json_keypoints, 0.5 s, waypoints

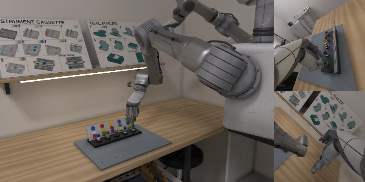R 545 -140 451, 0 0 -100, 100 0 0, 104, tips 9 -10 133, 25 112 135, 7 113 135, -11 113 131. L 623 42 88, 0 0 -100, 31 -95 0, 19, tips 16 -33 134, 26 -68 136, 7 -68 136, -11 -44 71. Base. Camera -158 824 497, 67 -70 -23, -73 -69 -2
{"right": {"points": [545.3, -140.4, 571.4, 483.1, -140.4, 451.5, 606.8, -140.4, 451.2], "thumb": [8.8, -10.0, 133.1], "index": [24.9, 112.3, 134.9], "middle": [6.5, 112.7, 135.3], "ring": [-11.4, 113.1, 131.3]}, "left": {"points": [622.3, 41.3, 207.7, 628.7, 23.1, 87.7, 616.5, 60.1, 87.8], "thumb": [15.6, -32.8, 134.2], "index": [25.5, -67.9, 135.9], "middle": [7.0, -68.0, 135.7], "ring": [-10.5, -43.6, 71.3]}, "base": [0.0, 0.0, 0.000]}

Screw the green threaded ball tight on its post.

{"right": {"points": [545.1, -140.1, 571.5, 483.0, -140.4, 451.6, 606.7, -140.3, 451.3], "thumb": [8.8, -9.9, 133.1]}, "left": {"points": [621.9, 40.3, 203.7, 629.1, 22.7, 83.7, 614.9, 58.9, 83.8], "thumb": [15.5, -32.9, 134.3], "index": [25.5, -67.4, 135.3], "middle": [6.9, -67.5, 135.1], "ring": [-10.5, -43.6, 71.9]}, "base": [-0.2, 0.0, 0.000]}
